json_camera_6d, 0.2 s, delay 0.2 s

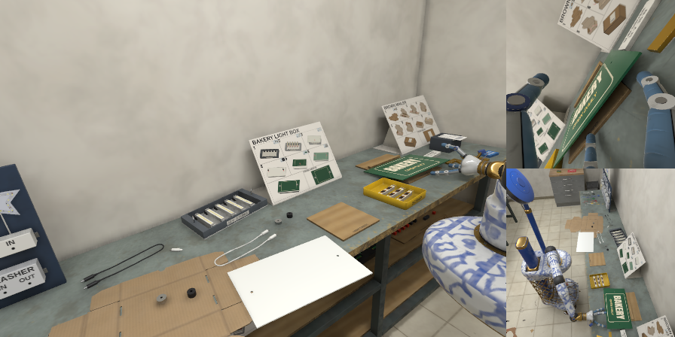R 887 -35 1309, -48 -20 85, 13 95 30, 142, tips 0 -75 147, 71 41 146, -71 41 147. Base. Camera 594, -10 -93 -36
{"arm": {"position": [0.887, -0.035, 1.309], "rotation": [0.869, -0.252, 0.426, 0.128, 0.946, 0.298], "gripper": 0.142, "thumb": [0.000, -0.075, 0.147], "index": [0.071, 0.041, 0.146], "middle": [-0.071, 0.041, 0.147]}, "base": [0.000, 0.000, 0.000]}

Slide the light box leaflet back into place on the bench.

{"arm": {"position": [0.895, -0.033, 1.294], "rotation": [0.868, -0.252, 0.428, 0.138, 0.950, 0.280], "gripper": 0.142, "thumb": [0.000, -0.082, 0.146], "index": [0.071, 0.041, 0.146], "middle": [-0.071, 0.042, 0.147]}, "base": [0.000, 0.000, 0.000]}
